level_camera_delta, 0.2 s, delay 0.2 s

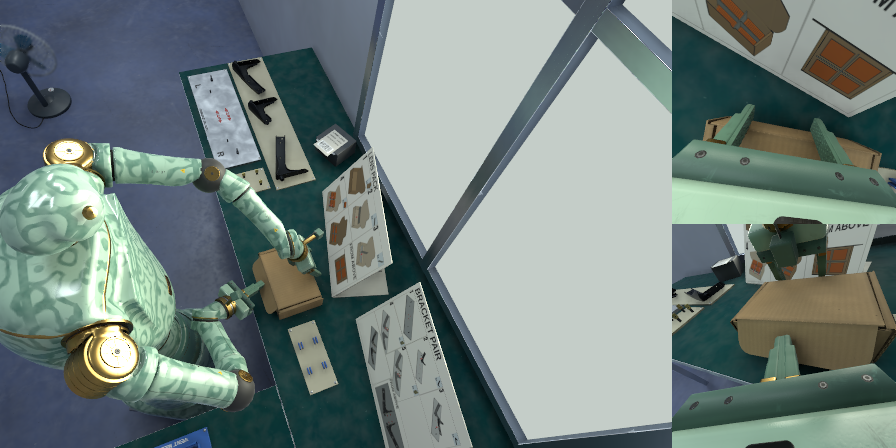R -125 1322 510, 66 36 66, 71 1 -71, 0. L 41 1320 598, 39 91 15, 37 0 -93, 79. Base. Camera 2177, 8 87 49, 100 -9 0

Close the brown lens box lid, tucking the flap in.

R512499504506504494501 L500501499500500500500 B500500500
